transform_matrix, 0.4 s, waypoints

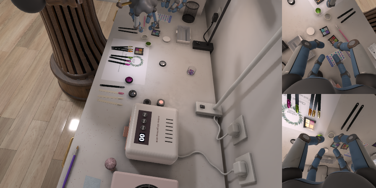R 525 177 857, -1 17 -99, -39 91 16, 50, tips 0 -35 179, 34 0 179, 0 35 179, -34 0 179. L 485 386 868, 0 -48 -88, -57 -72 39, 50, tips 0 35 179, 35 0 179, 0 -34 179, -34 0 179. Camera 1131 -360 1442, -40 38 -84, 61 79 7
right matrix: -0.922 -0.386 -0.008 0.525 -0.382 0.908 0.172 0.177 -0.059 0.161 -0.985 0.857; gripper: 0.050; thumb: 0.000 -0.035 0.179; index: 0.034 0.000 0.179; middle: 0.000 0.035 0.179; ring: -0.034 0.000 0.179
left matrix: 0.825 -0.565 0.004 0.485 -0.494 -0.725 -0.480 0.386 0.275 0.394 -0.877 0.868; gripper: 0.050; thumb: 0.000 0.035 0.179; index: 0.035 0.000 0.179; middle: 0.000 -0.034 0.179; ring: -0.034 0.000 0.179

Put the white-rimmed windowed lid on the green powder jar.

right matrix: -0.897 -0.442 0.000 0.522 -0.442 0.897 -0.003 0.223 0.002 -0.003 -1.000 0.819
left matrix: 0.825 -0.565 0.005 0.485 -0.494 -0.725 -0.481 0.385 0.275 0.394 -0.877 0.869; middle: 0.000 -0.035 0.179; ring: -0.035 0.000 0.179
